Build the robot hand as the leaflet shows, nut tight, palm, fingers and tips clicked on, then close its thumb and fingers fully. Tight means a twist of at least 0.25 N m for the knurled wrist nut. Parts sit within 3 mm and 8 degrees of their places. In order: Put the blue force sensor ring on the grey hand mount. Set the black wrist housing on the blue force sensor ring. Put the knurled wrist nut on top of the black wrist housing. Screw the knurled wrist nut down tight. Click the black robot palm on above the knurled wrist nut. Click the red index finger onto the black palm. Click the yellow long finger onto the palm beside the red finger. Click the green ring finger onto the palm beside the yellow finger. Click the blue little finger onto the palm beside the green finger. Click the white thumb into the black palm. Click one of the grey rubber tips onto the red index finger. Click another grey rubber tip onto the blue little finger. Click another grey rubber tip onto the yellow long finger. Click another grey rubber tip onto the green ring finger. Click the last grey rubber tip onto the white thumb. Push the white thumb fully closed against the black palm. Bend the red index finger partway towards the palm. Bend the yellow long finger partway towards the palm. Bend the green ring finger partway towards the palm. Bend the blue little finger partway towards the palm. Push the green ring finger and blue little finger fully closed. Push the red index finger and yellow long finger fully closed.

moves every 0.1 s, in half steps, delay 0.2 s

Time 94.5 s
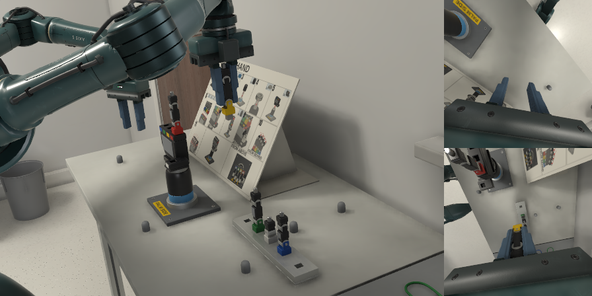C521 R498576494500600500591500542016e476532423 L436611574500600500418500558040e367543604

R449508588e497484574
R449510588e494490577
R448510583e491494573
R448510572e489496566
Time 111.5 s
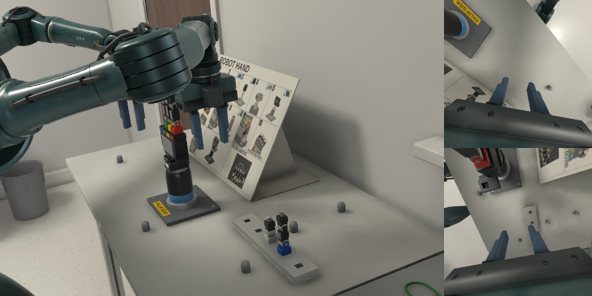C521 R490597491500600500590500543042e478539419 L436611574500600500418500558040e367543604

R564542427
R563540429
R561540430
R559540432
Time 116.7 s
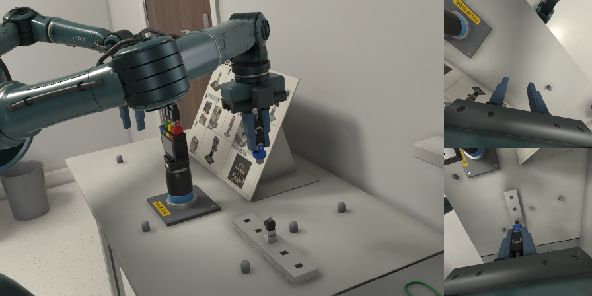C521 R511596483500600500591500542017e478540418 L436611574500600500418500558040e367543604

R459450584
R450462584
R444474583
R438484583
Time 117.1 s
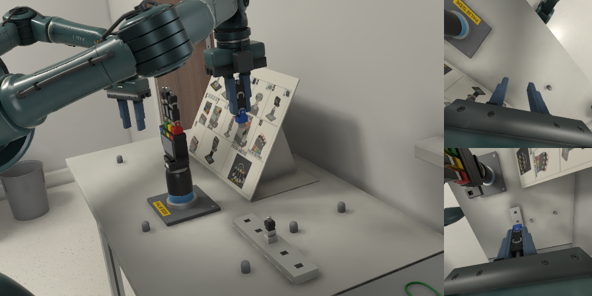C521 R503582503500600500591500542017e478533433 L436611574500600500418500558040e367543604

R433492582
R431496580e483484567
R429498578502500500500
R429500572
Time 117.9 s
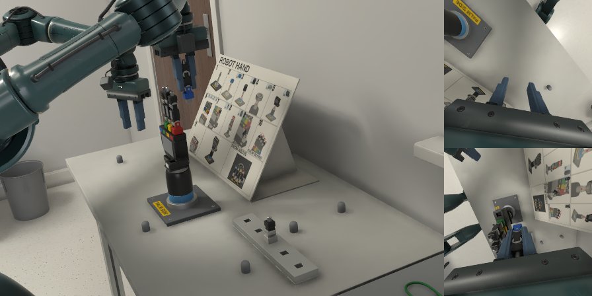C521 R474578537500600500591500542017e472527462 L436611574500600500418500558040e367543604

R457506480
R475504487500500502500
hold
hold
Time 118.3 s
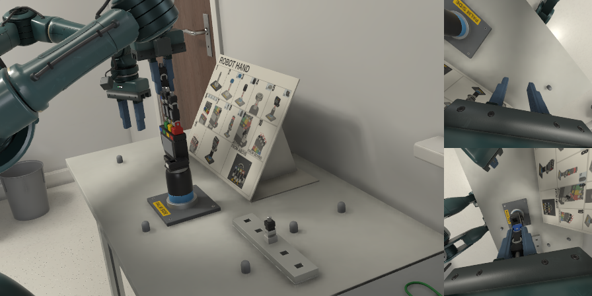C521 R462579536501600500591499542017e471526462 L436611574500600500418500558040e367543604

hold
hold
R500520500
R498540498
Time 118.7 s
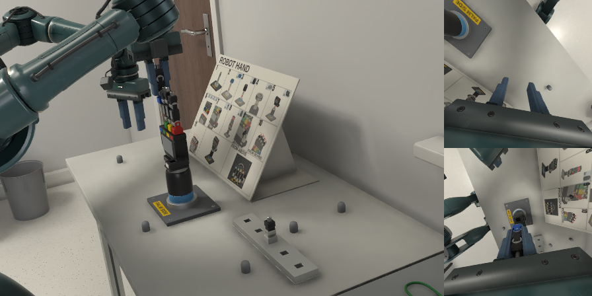C521 R461579536500600500591500542017e471526462 L436611574500600500418500558040e367543604

R500544498e504510501
R500536500
R498528500500498500500
R500526500
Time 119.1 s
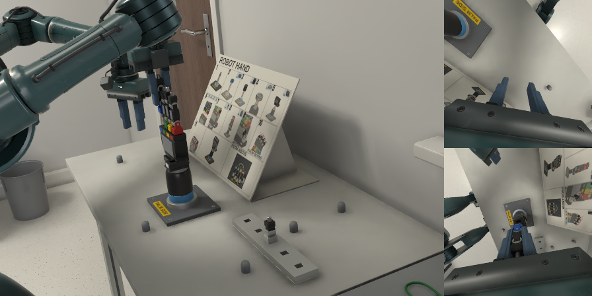C521 R461584536500600500591500542017e472528462 L436611574500600500418500558040e367543604

R500516500
hold
hold
hold
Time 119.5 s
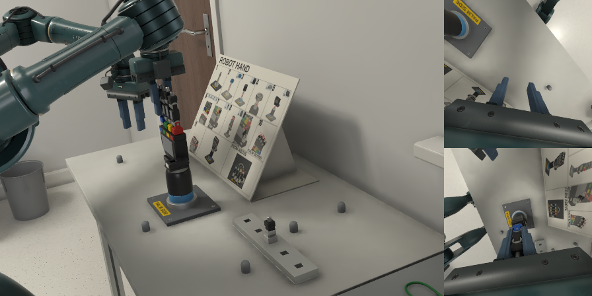C521 R461590536500600500591500542017e473530462 L436611574500600500418500558040e367543604

R498508498
R498516498
R498520498
R498518498
R498520498
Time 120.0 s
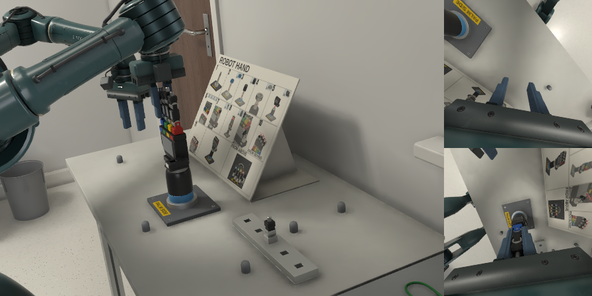C521 R461592536500600500591500542017e473530462 L436611574500600500418500558040e367543604

hold
hold
R495506497
R495494497
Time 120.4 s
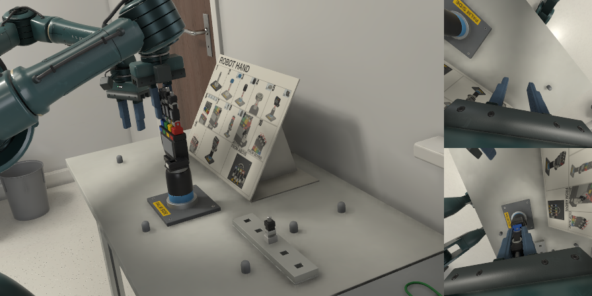C521 R462592536501600501591499542017e473531462 L436611574500600500418500558040e367543604

R495492497
hold
hold
hold
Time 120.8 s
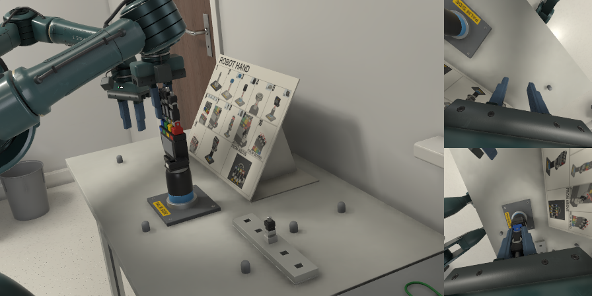C521 R461592536500600500591500542017e473531462 L436611574500600500418500558040e367543604

R495496497500500500526
R495500497
R500502498
hold
hold
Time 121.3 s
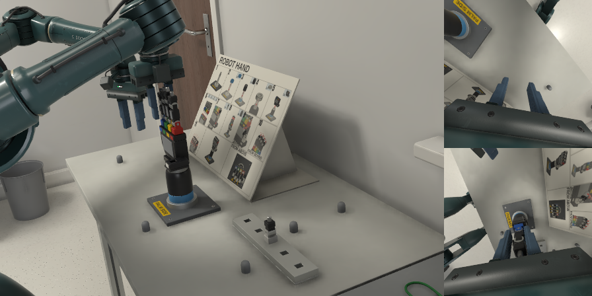C521 R461592536500600501591500542026e473531462 L436611574500600500418500558040e367543604

hold
hold
hold
R503478493
R508460482
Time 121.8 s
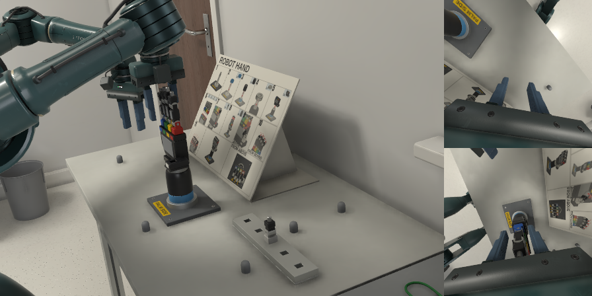C521 R461592536500600500591500542043e473531462 L436611574500600500418500558040e367543604

R520464457
R531482434
R535492425
R535498423498498500495
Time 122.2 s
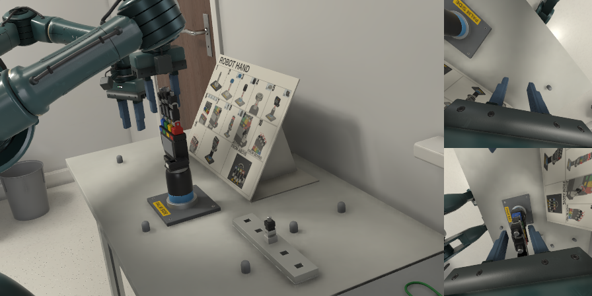C521 R464586529500600500591500542043e474529457 L436611574500600500418500558040e367543604

R532508422496488499500e507504427
R532520422493478495500
R527536423490462490500
R523550424487448486500
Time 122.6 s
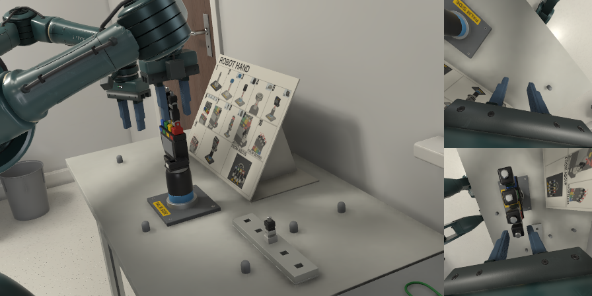C521 R472587512501600499588500548038e477529440 L436611574500600500418500558040e367543604

R525558425486440484500
R527560425486438483500
R534562427486436481500
R542560436490436480500e491526437
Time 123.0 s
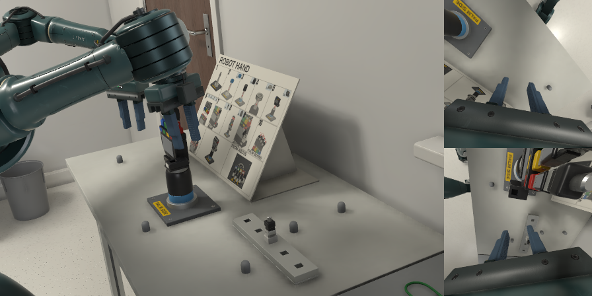C521 R477598496513599493562497578038e478535427 L436611574500600500418500558040e367543604

R551560440492436479500
R558556447493436479500
R563556452497434478500
R564554456499436478500
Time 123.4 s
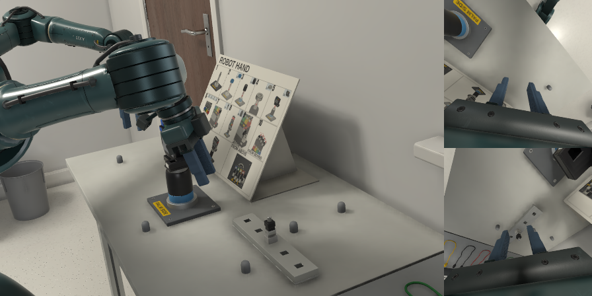C521 R487611482531595497519497598038e476541412 L436611574500600500418500558040e367543604

R559550461500442480500
R553542468501452484500
R540530477499464486500
R529522484500474490500
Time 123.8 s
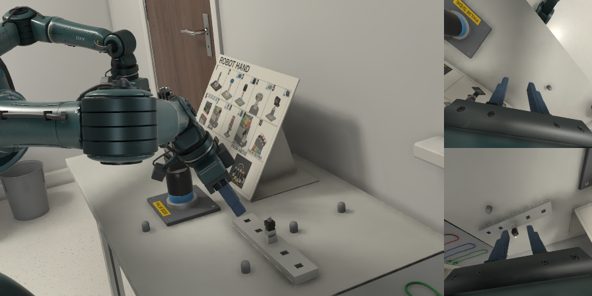C521 R499622473542590512477498597038e469551395 L436611574500600500418500558040e367543604

R514512491501486494500
R505504497500496498500
hold
hold
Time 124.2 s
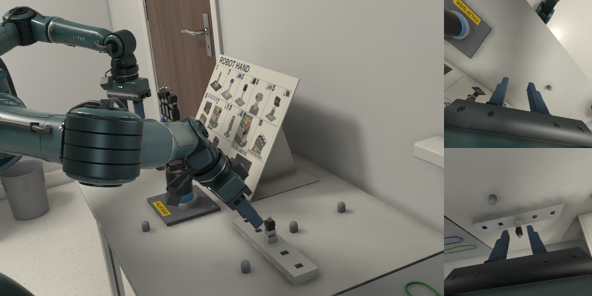C521 R506627470545587521458500591038e465555389 L436611574500600500418500558040e367543604

hold
R509514504500500500496
R518532508
R522544510
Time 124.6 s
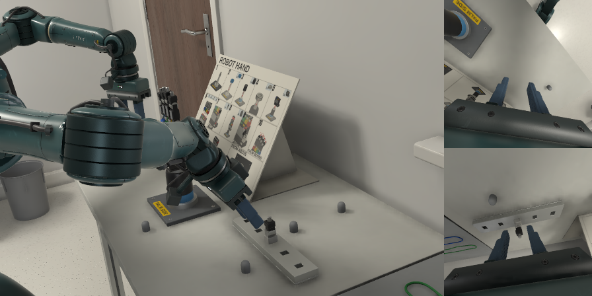C521 R506627470545587521458500591038e465555389 L436611574500600500418500558040e367543604

R525544511e519516524
R525540511500502500500e516522519
R520532508
R511518506
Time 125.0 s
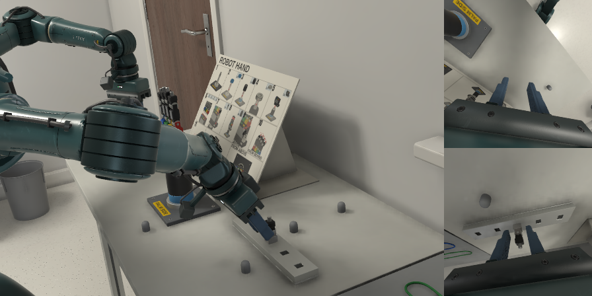C521 R511636472545587520458500591034e469556394 L436611574500600500418500558040e367543604

hold
hold
R500500498500500500476
hold
hold
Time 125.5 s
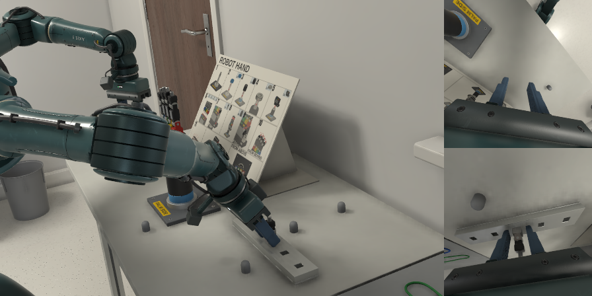C521 R513640473545587520459500591034e471558397 L436611574500600500418500558040e367543604

hold
hold
hold
R500500500500500500491
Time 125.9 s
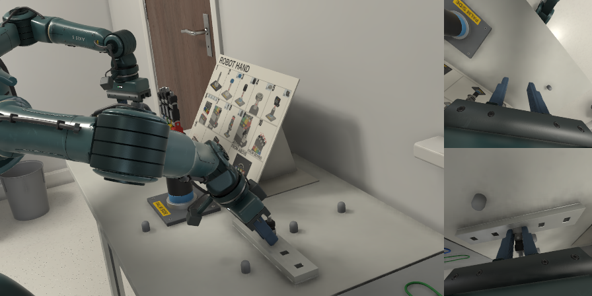C521 R513640473545587520459500591018e471558397 L436611574500600500418500558040e367543604

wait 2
R500496500
R500490500
R500474500
R500456500
R500448502
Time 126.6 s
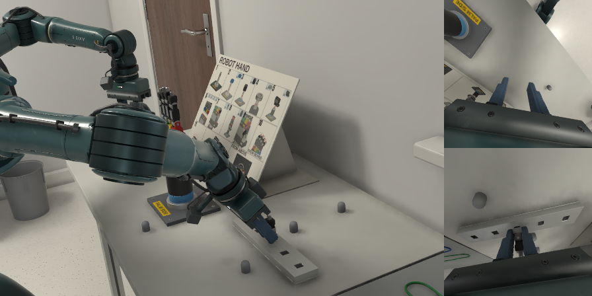C521 R513638473545587520459500591018e470558397 L436611574500600500418500558040e367543604

R500454500
R502472500
hold
hold
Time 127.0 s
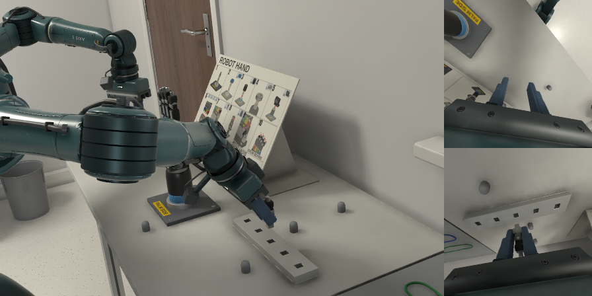C521 R513628473545587520459500591018e469556394 L436611574500600500418500558040e367543604

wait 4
R500502498
hold
hold
hold
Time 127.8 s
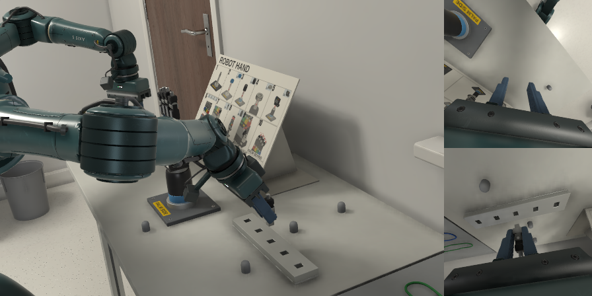C521 R514628473545587520459500591018e468556394 L436611574500600500418500558040e367543604

R483484514
R463466530
R446452544
R437444552
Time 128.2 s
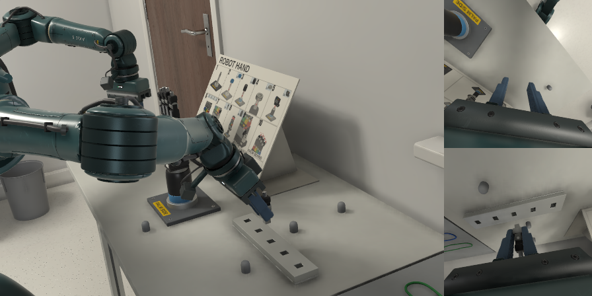C521 R512627474545587520459500591018e468556394 L436611574500600500418500558040e367543604

R432440555
R432442555e524466544
R430442556e525462550
R430442556502500502500e521460561
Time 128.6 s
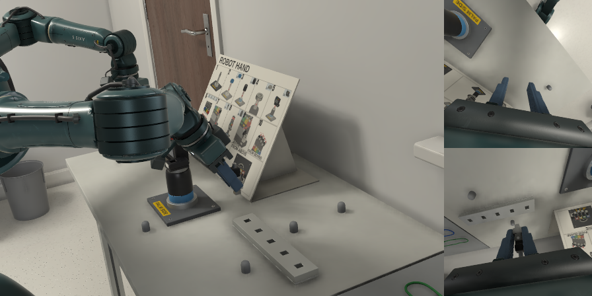C521 R499615484545587520459500591018e472552400 L436611574500600500418500558040e367543604

R428446558
R427450558
R425460559
R425472561
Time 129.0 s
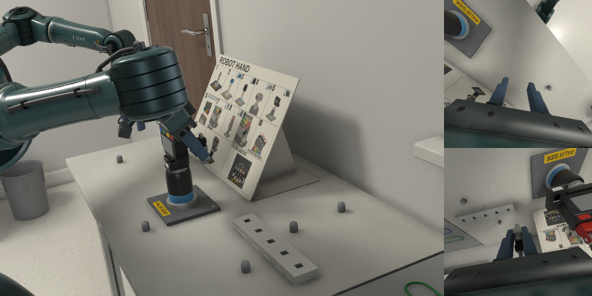C521 R482601498545587521459500591018e477544413 L436611574500600500418500558040e367543604

R437488552
R453498539
R474500520e498490537
R491500506500498500500e498494511
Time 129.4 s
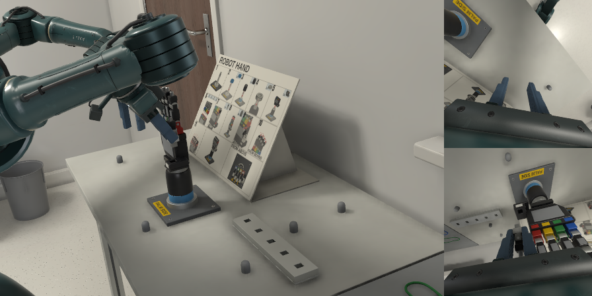C521 R468596509545587521459500591018e479537432 L436611574500600500418500558040e367543604

Re500496498
hold
hold
hold
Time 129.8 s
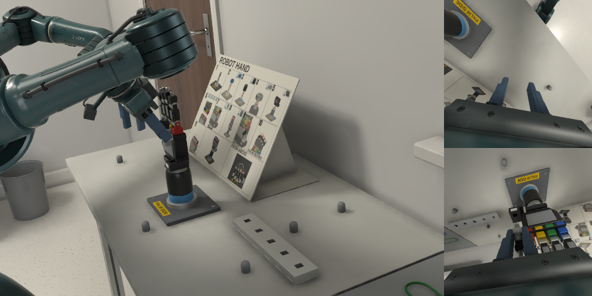C521 R465597511545587521458500591018e479536437 L436611574500600500418500558040e367543604

R504518499
R508536500
R508538500
R504532499
R500528500500498500500
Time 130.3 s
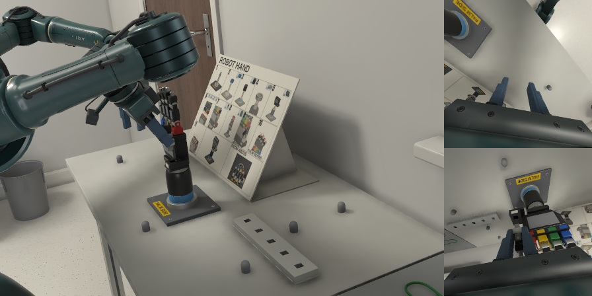C521 R466600511545587521458500591018e480538437 L436611574500600500418500558040e367543604

R500524500
R500514500
hold
hold
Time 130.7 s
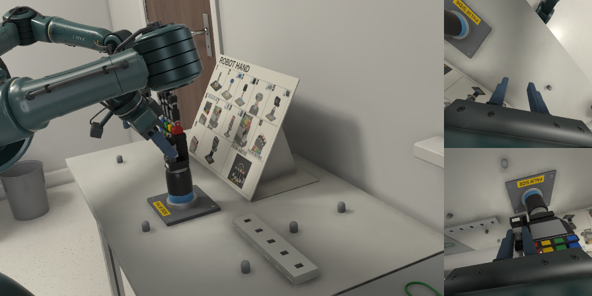C521 R466607511545587521457500590018e481541438 L436611574500600500418500558040e367543604

hold
R500508498
R500516498
R500520500
R500524498
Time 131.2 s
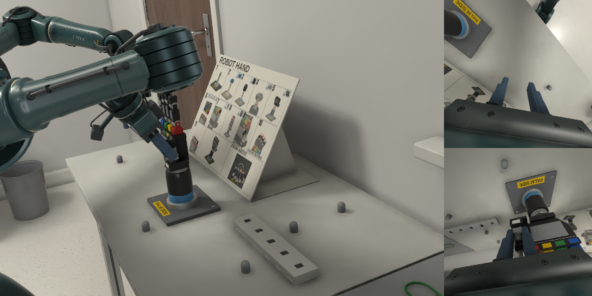C521 R466607511545587521457500590018e481542438 L436611574500600500418500558040e367543604

R500526498
hold
hold
R500510498
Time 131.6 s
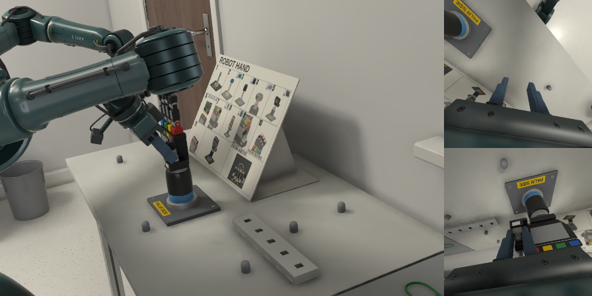C521 R466609511547586522457500590018e481543439 L435611574500600500418500558040e367542604

R502498498
R500494498
hold
L500498500
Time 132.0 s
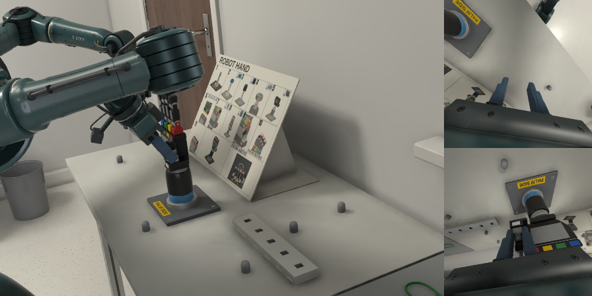C521 R466609511546586522457500590018e481542439 L436611574500600500418500558040e367543604

hold
R500494498500500502516
R500498498
R500504498
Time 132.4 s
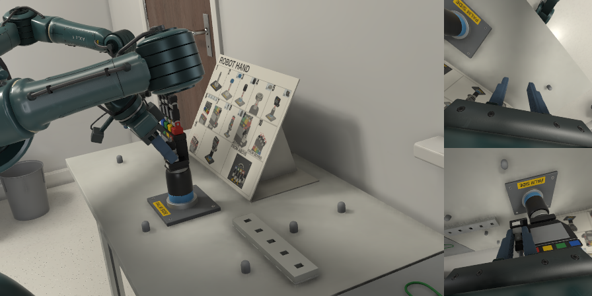C521 R466609511545587522457500590018e481542439 L436611574500600500418500558040e367542604

hold
hold
hold
hold
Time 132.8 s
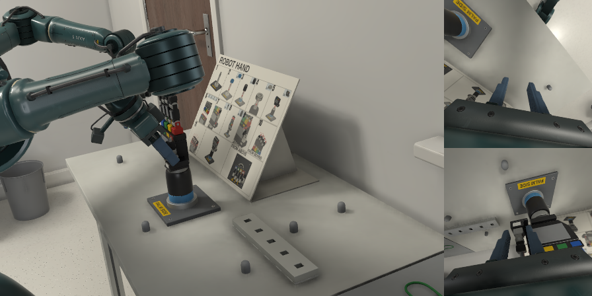C521 R466609511545587522457500590034e481543438 L436611574500600500418500558040e367542604

hold
R489476494
R475450487
R469432480500502500500e488454490
R474432473498502502506
R507454454495504507500
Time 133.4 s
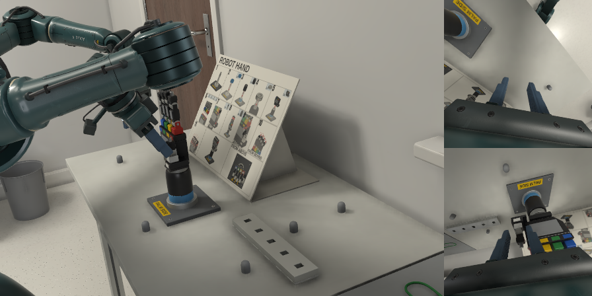C521 R464604510545587522457499590034e480540437 L436611574500600500418500558040e367542604

R545482433493508514500
R571510430493510516500
R581528440493510516500
R587542457494510518500
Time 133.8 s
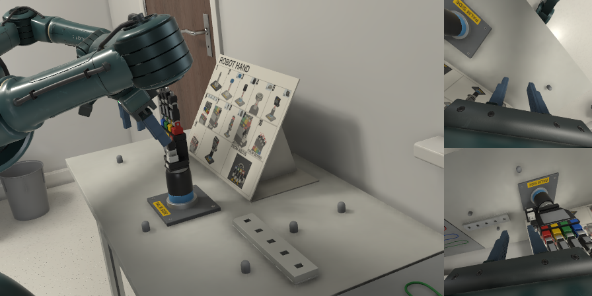C521 R465594500540590518460500592040e478536424 L436611574500600500418500558040e367542604

R590552471494510518500
R588558483493510516500
R586562492493508516500
R585564496495508515500
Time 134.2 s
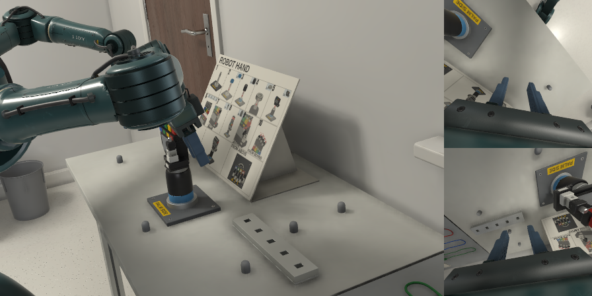C521 R485604489527596510468499595040e476545409 L436611574500600500418500558040e367542604

R585564498495508515500e512514530
R586564500495510515500
R586562500495510515500
R584562501495508515500
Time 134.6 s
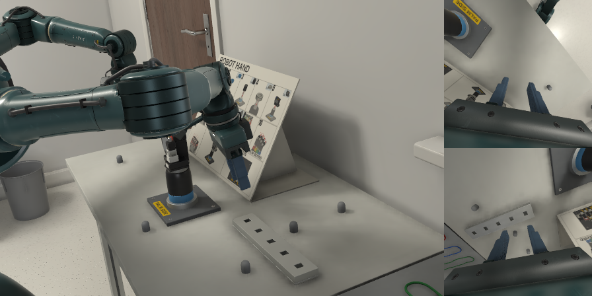C521 R504618488515599505474499597040e478550413 L436611574500600500418500558040e367543604

R580560499495508515500
R568550502496506511500
R549536502498504509500
R525518503499504504500
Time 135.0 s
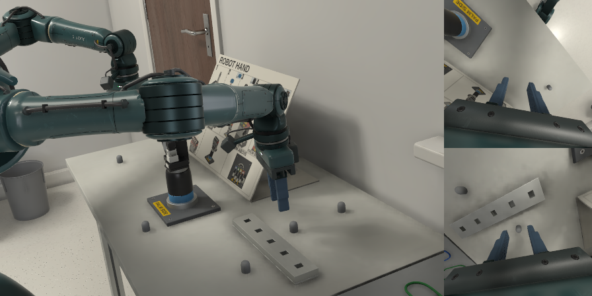C521 R520629488504600501480499598040e481556424 L436611574500600500418500558040e367543604

R509506502
hold
hold
hold
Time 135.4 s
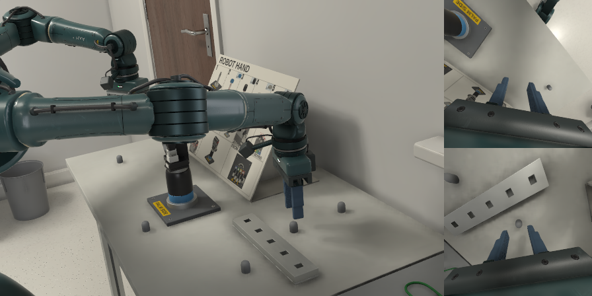C521 R527634488499600500482500598040e482560431 L436611574500600500418500558040e367543604

hold
R498520502500500500491
R497542503
R495550503
R497542503
